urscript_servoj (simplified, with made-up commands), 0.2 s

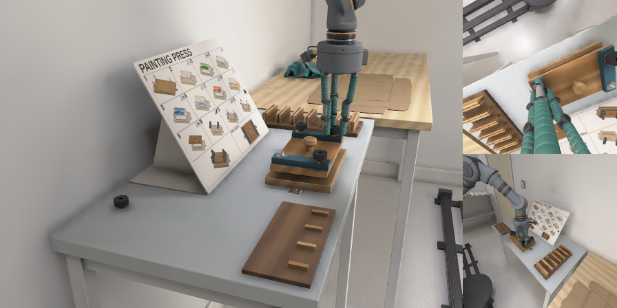R joints 3 40 44 91 -13 53 105, 523 -291 78, 1 0 -100, -30 95 0, 27. Torso joints 732. Base. Camera 386 721 416, 34 -86 -37, -93 -36 -2
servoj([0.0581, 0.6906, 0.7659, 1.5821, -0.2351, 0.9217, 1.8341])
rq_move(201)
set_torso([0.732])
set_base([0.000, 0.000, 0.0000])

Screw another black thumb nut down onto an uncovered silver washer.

servoj([0.0595, 0.6888, 0.7657, 1.5826, -0.2350, 0.9214, 1.8259])
rq_move(172)
set_base([0.000, 0.000, -0.0001])
